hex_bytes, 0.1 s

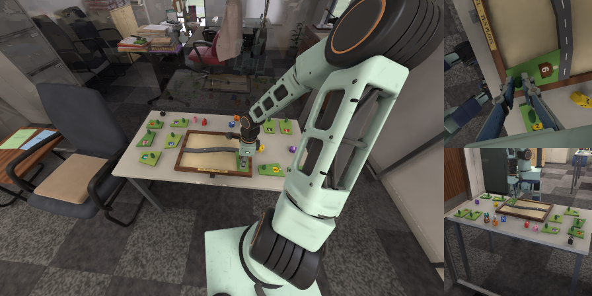R 102 632 423, -2 100 0, 10 0 100, 18. Base. Camera 1412, 0 77 64, 100 0 0

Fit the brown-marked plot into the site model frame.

800800800800800800EDC800800800
